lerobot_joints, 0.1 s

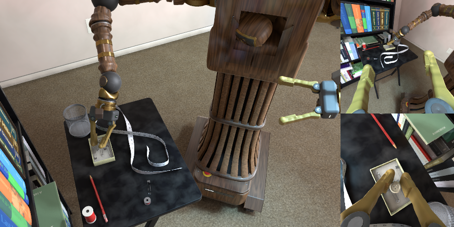R joints 89 69 56 98 34 28 72, 531 -435 268, 65 -2 -76, -2 -100 1, 13. L joints 136 -7 -15 117 -91 93 -137, 420 93 522, 8 -97 -23, -91 -16 39, 100. Torso joints 289. Camera 1014 -30 1020, -66 -21 -72, -30 95 1
{"right_j1.pos": 88.7, "right_j2.pos": 69.5, "right_j3.pos": 56.5, "right_j4.pos": 98.5, "right_j5.pos": 33.7, "right_j6.pos": 28.1, "right_j7.pos": 71.6, "right_grip.pos": 13, "left_j1.pos": 136.2, "left_j2.pos": -6.6, "left_j3.pos": -15.4, "left_j4.pos": 117.2, "left_j5.pos": -91.1, "left_j6.pos": 92.6, "left_j7.pos": -137.3, "left_grip.pos": 100, "t1.pos": 288.8}

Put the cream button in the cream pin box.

{"right_j1.pos": 85.2, "right_j2.pos": 68.3, "right_j3.pos": 57.8, "right_j4.pos": 96.6, "right_j5.pos": 30.1, "right_j6.pos": 27.0, "right_j7.pos": 75.0, "right_grip.pos": 8, "left_j1.pos": 136.2, "left_j2.pos": -6.6, "left_j3.pos": -15.4, "left_j4.pos": 117.2, "left_j5.pos": -91.1, "left_j6.pos": 92.6, "left_j7.pos": -137.3, "left_grip.pos": 100, "t1.pos": 288.7}
